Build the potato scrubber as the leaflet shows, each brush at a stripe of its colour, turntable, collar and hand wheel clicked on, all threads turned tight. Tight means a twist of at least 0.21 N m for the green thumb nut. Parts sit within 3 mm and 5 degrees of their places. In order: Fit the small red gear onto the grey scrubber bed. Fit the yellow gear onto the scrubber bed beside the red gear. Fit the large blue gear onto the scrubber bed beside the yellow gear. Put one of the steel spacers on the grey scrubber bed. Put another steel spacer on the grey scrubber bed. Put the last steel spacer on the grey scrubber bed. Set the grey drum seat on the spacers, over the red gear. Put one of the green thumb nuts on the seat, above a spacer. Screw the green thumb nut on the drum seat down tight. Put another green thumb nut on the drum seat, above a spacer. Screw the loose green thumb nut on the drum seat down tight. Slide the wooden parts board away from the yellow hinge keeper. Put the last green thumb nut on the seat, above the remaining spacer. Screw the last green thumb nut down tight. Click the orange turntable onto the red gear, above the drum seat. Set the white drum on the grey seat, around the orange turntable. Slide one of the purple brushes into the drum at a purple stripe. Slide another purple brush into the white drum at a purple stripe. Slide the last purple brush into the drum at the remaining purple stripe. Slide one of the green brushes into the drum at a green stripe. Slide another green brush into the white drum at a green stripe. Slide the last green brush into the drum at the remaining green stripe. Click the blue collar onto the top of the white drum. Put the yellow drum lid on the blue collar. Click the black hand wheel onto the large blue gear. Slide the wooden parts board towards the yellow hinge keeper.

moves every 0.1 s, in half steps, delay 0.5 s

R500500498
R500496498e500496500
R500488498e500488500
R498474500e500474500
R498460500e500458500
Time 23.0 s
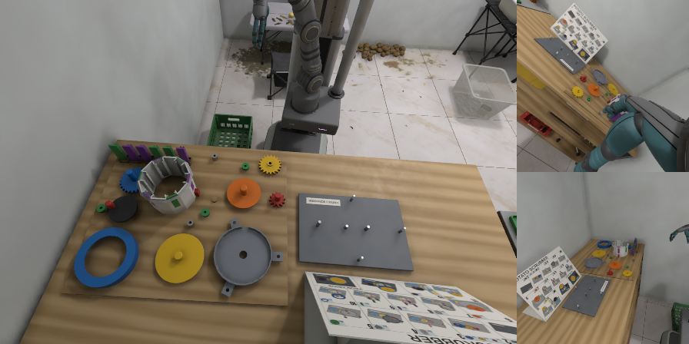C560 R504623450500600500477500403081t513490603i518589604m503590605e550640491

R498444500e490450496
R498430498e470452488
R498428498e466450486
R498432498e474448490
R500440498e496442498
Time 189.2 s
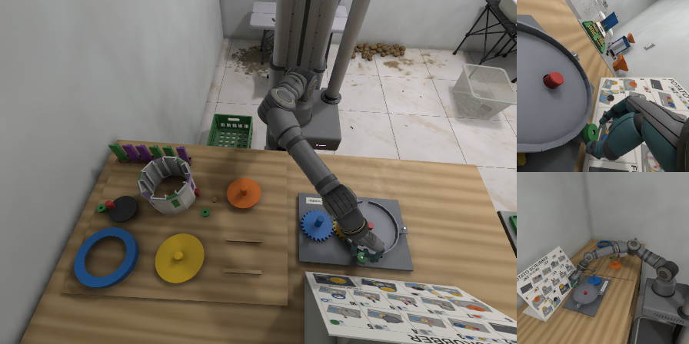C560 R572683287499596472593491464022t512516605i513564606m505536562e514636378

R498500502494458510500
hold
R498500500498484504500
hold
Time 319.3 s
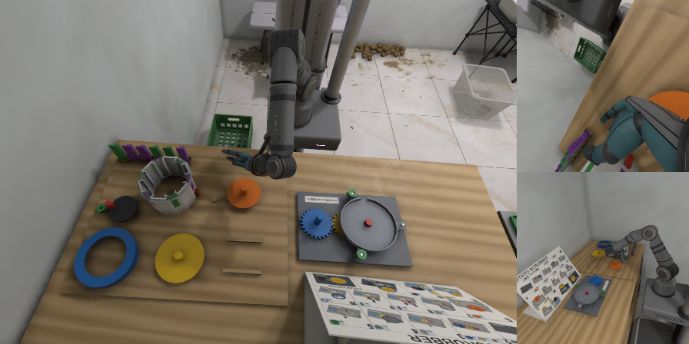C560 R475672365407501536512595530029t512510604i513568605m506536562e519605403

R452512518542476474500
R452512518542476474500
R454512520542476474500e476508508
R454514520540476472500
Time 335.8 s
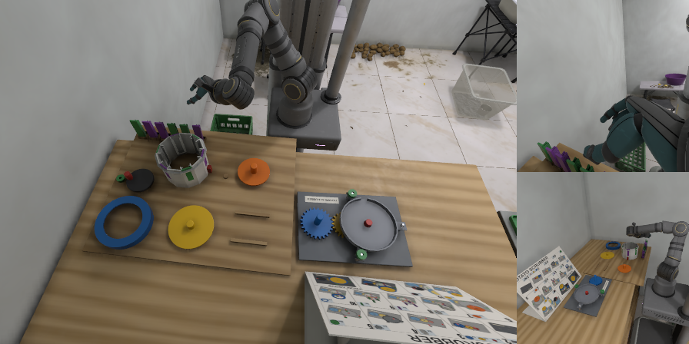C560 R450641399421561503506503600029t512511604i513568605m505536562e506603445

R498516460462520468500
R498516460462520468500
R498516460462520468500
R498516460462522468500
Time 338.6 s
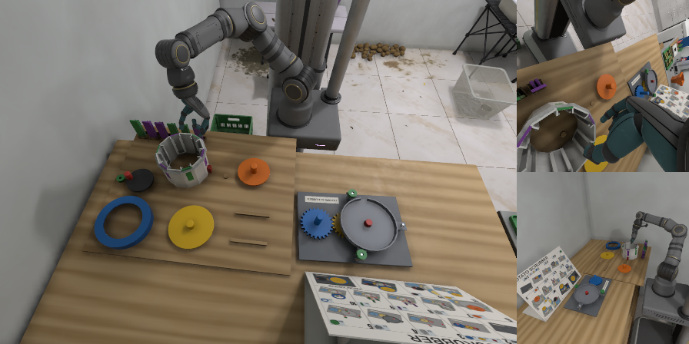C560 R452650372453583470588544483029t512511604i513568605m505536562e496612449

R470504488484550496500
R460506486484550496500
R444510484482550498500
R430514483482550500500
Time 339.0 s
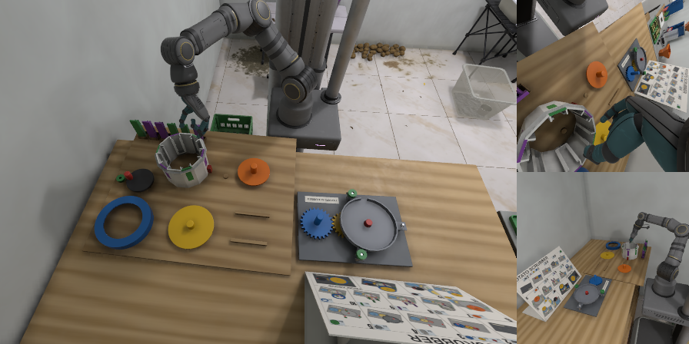C560 R451649372449583477581537454029t512511604i513568605m505536562e500610454

R408518479482550502500
R392524475482550504500
R378526471480550506500
R370530471480550508500
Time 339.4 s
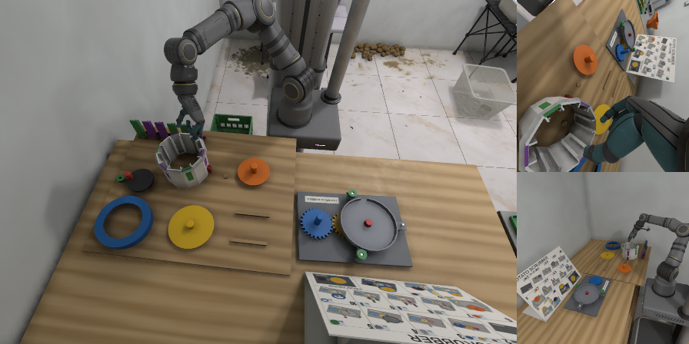C560 R447650371446583483568531434029t512511604i513568605m505536562e502609454

R366534469480550508500
R362540469480546508500
R362550467480540510500
R364560469480532512500
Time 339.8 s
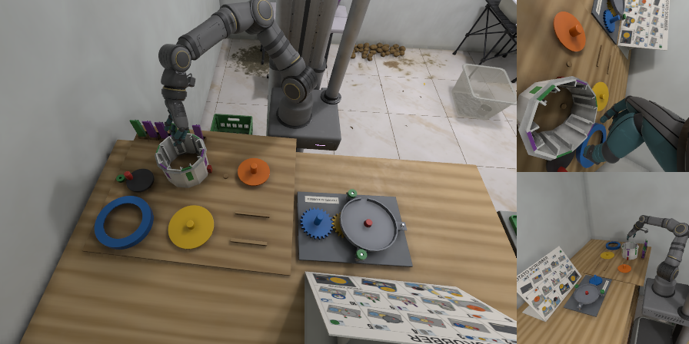C560 R435652368443581490548523415029t512511604i513568605m505536562e500609451

R368572469480522514500
R376584471480514514500
R398602475482508512500
R424616481488506510500
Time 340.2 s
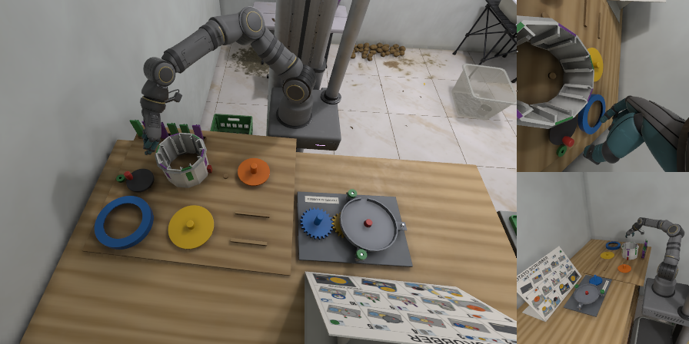C560 R415657364439579497524515404029t512511604i513568605m505536562e492614443

R454610486
R476594492
R490562496498500502500
hold
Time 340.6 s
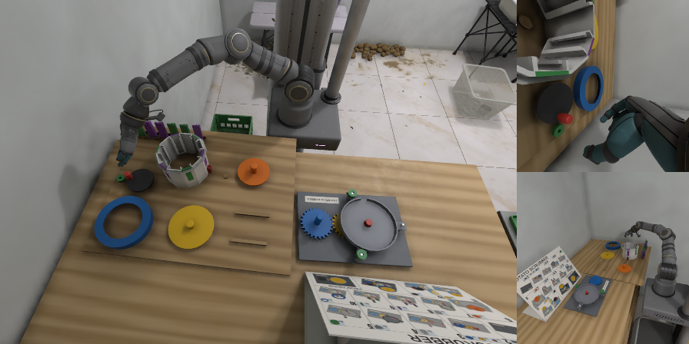C560 R394666359434575498509505401029t512511604i513568605m505536562e483626434

hold
hold
hold
hold
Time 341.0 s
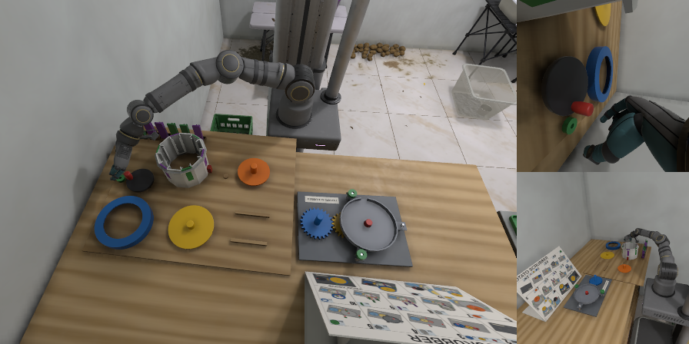C560 R384684357431572496506500400029t512511604i513568605m505536562e476640429

R500510500502498490500
R502522502504496482500
R502538502
R502542502502498488500
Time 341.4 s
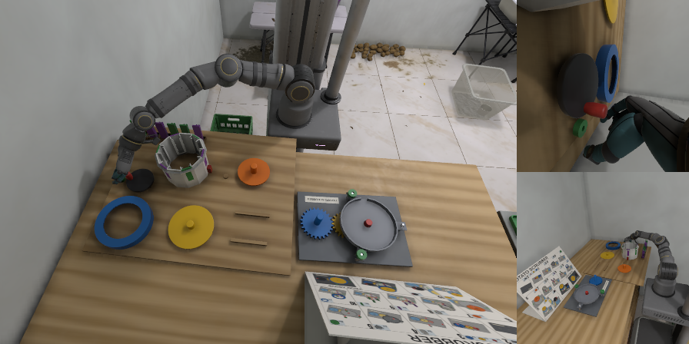C560 R384687357431572495506499400029t512511604i513568605m505536562e476641429

R502534500
hold
hold
hold
hold
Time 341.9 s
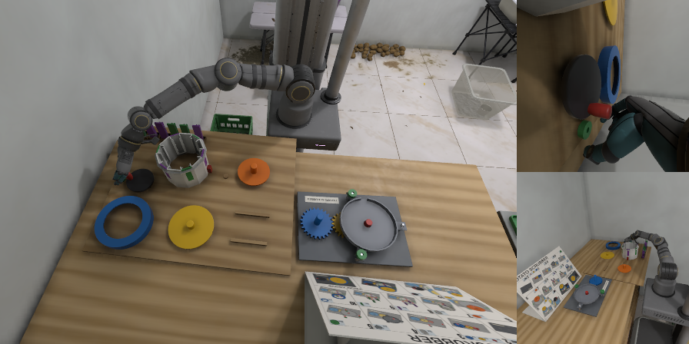C560 R384689357436576495508500400029t512511604i513568605m505536562e476645427

Rt501503500i500497500
Rt501505500i500495500
Rt500505500
Rt500505500i500495500
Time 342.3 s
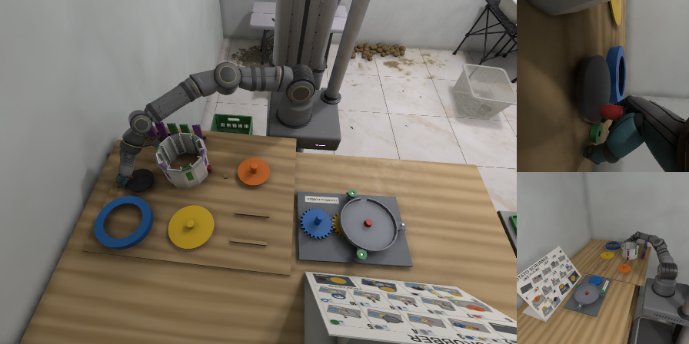C560 R384694357437578495508500400029t512511604i513568605m505536562e475647426

Rt500504500i500495500
Rt500504500
Rt500504500i500496500
Rt500504500i500496500
Rt500504500i500496500
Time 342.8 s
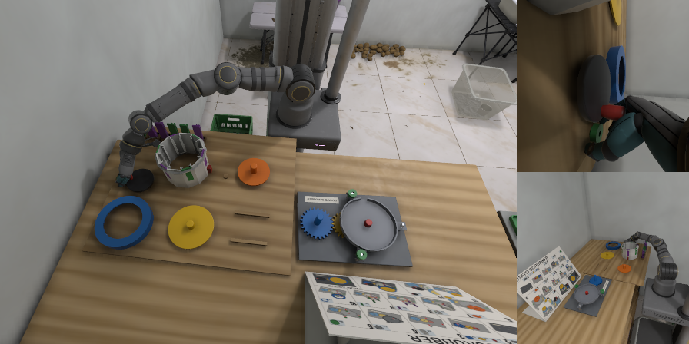C560 R384694357437578495508500400022t513515604i513563605m505536562e475647426

Rt500502500i500498500
Rt500504499i500496499
Rt501509498i501491498m500500498
Rt501513496i502487496m500500497
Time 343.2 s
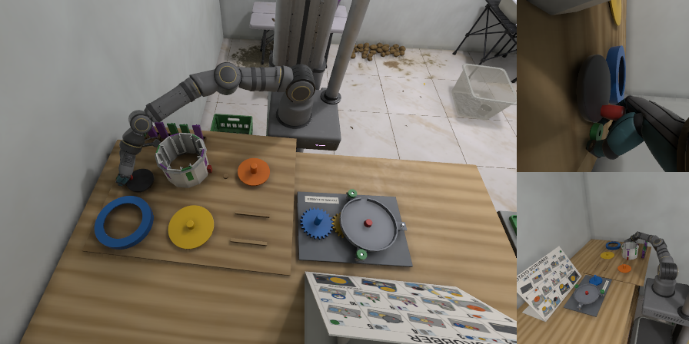C560 R384694357437578495508500400016t513519604i513559605m505536562e475647426

hold
Rt501514496i502487496m500500497
Rm500500497
Ri501488497
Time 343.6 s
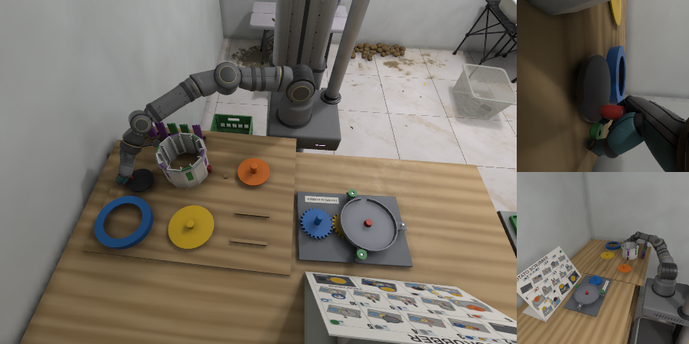C560 R384694357437578495508500400013t513521604i513557605m505536562e475647426

Rm500500497
hold
hold
R502474498m500500498
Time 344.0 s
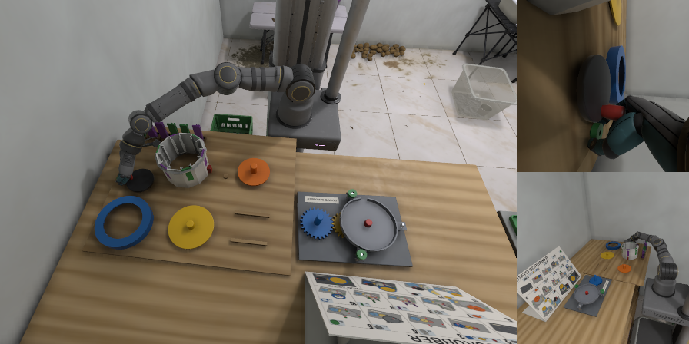C560 R384694357437578495508500400012t513522604i514556605m505536559e475647426

R502444498
R502404494
R508380490t502513497i501487496m500501499
R530370476e518440496
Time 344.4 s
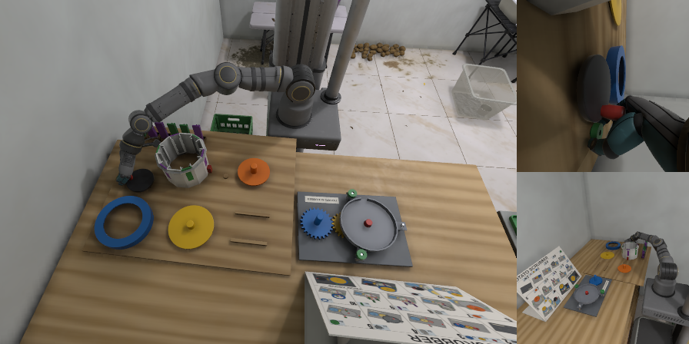C560 R384694357437578495508500400012t513522604i513556605m505536556e475647426

R556378464
R588398451
R612422447
R630446447
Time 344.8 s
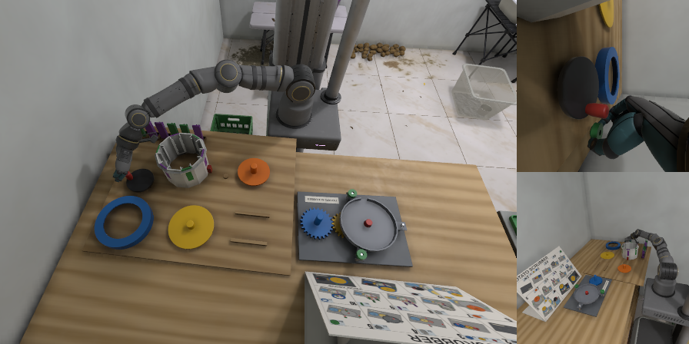C560 R384683357437578495508500400012t513522604i513556605m505536554e476643425

R640464449
R646476451
R648484453
R650490455
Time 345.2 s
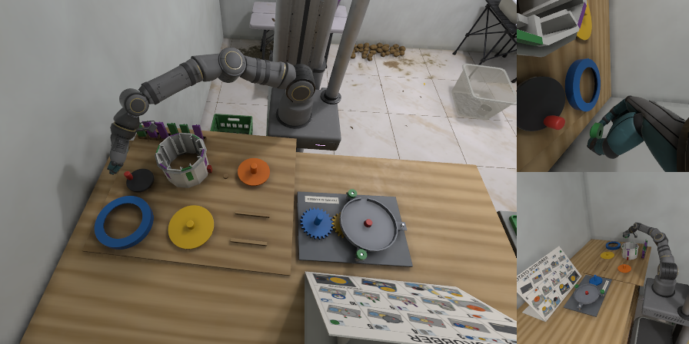C560 R392667352437578495508500400012t513522604i512556605m505537553e479634426

R650494459500498500500
R650498459
R650500461
R650502461
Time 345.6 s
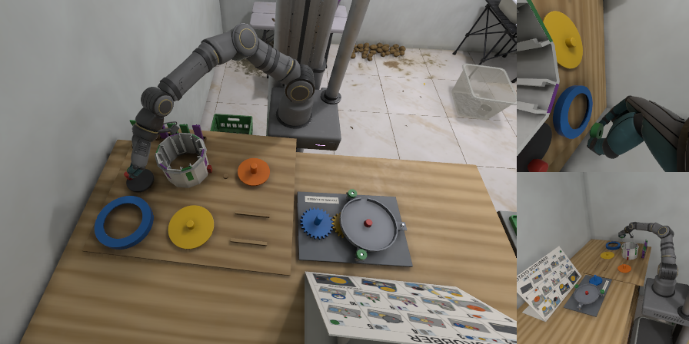C560 R416661343437577495508500400012t513522604i512556605m505537553e492614430

R650502461
R650502463502498498500
R650504463
R650504465
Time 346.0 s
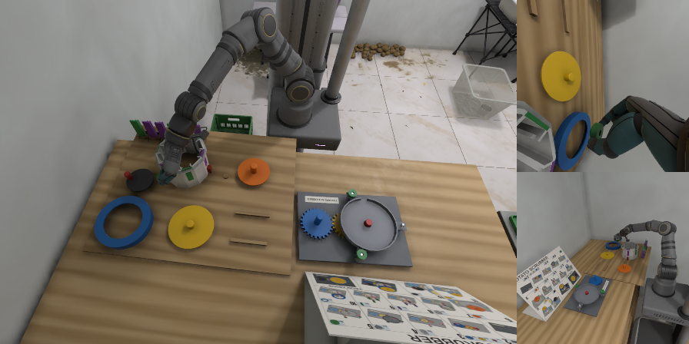C560 R436660337437577495508500400012t513522604i512556605m505537553e502605429

R650506465
R650508467
R650508467
R650510467t500513497m500501499
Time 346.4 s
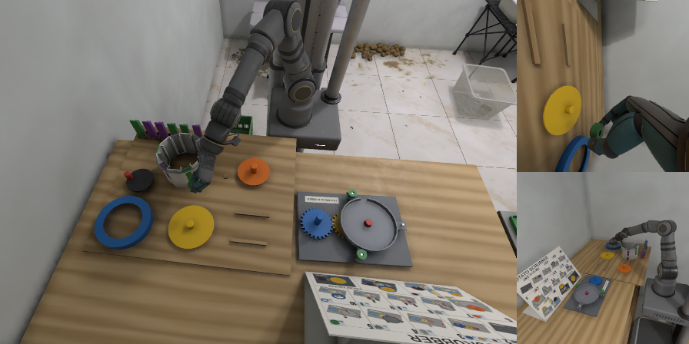C560 R459660331437577495509500400012t513522604i512556605m505537553e518597425

R650510469
R650512469
R650512471
R650514471e490508468
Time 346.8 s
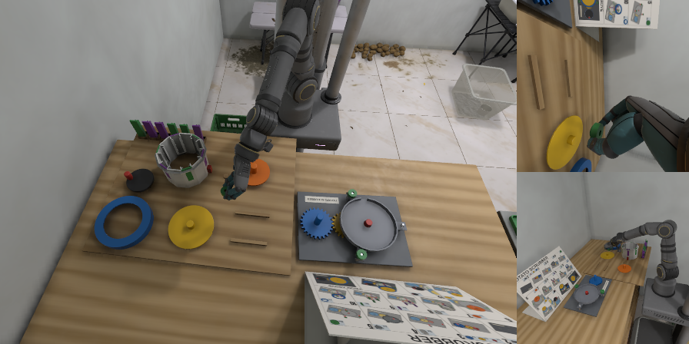C560 R481661326437578495510501400012t513522604i512556605m505537553e530594423

R652514471498498498500e484512456
R652514473
R652514475
R652516475
